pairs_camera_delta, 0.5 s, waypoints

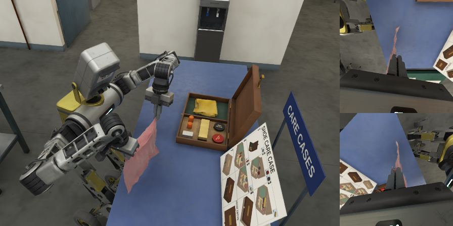R -158 158 961, 8 58 81, -91 -30 30, 2. L -56 15 1125, -13 87 47, 91 30 -30, 2. Base. Camera 1037, 3 -75 -66

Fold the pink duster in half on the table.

R: position x=+60 y=+73 z=+26 rotation rx=+0.1 ry=+0.0 rz=+0.1 grip=-2 | L: position x=+61 y=+73 z=+25 rotation rx=+0.1 ry=-0.1 rz=+0.1 grip=-2
